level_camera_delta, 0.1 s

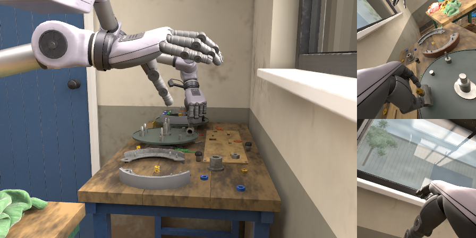R 21 36 571, 72 67 18, 69 -68 -25, 96, tips 15 -12 123, 26 105 124, 5 106 125, -16 106 122, -40 102 103. L 52 258 1280, -1 100 1, -24 -2 97, 12, tips 14 -27 124, 22 -66 126, 5 -43 74, -11 -40 66, -27 -38 59. Base. Camera 346, 0 19 98, 100 0 0

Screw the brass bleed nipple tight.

R500500500500500500500i500500500 L499500501499445499499t501499500i500500500m500500500r500500500l500501499 B500500500
